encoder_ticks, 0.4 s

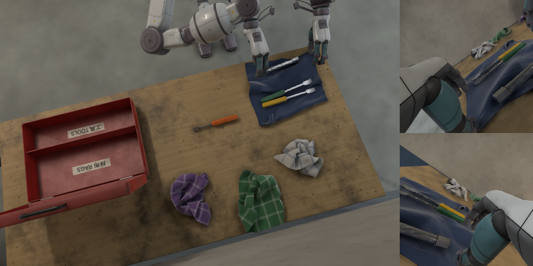R joints 88 32 -57 128 8 -103 66, 721 -53 862, 37 -6 -93, 92 -11 37, 59, tips 21 17 154, 30 97 155, 5 97 154. L joints 58 42 -19 129 26 -70 31, 733 206 838, 41 -9 -91, -89 19 -42, 60, tips 21 -18 153, 30 -98 155, 6 -98 154. Torso joints 282. Base. Camera 1279 -448 2020, -29 5 -96, 30 95 -4
3045,2414,1397,3508,2134,877,2798,59,21,17,154,30,97,155,5,97,154,2703,2528,1834,3518,2343,1253,2397,60,21,-18,153,30,-98,155,6,-98,154,282,0,0,2048

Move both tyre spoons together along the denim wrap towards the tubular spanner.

3109,2354,1439,3364,2281,908,2718,59,21,18,154,30,97,155,5,97,154,2701,2529,1835,3517,2342,1257,2395,67,20,-11,153,30,-98,155,6,-98,154,282,0,0,2048
